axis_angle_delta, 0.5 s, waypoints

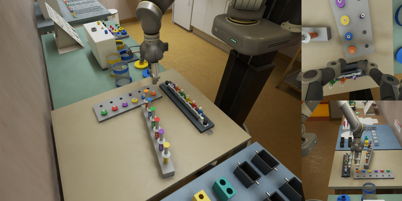R 516 39 126, 0 0 -100, -14 -99 0, 23, tips 0 -24 175, 30 124 157, 0 22 178, -30 123 159. Base. Camera 727 634 599, -22 -68 -70, -94 34 -4

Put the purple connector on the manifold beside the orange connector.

position: 8.2 -3.2 -1.3; rotation: 0.01 -0.01 1.00 41.0; gripper: 2.3; thumb: 0.0 0.1 0.0; index: 0.0 0.0 0.0; middle: 0.0 -0.1 0.0; ring: 0.0 0.2 -0.1
base: 0.0 0.0 0.0
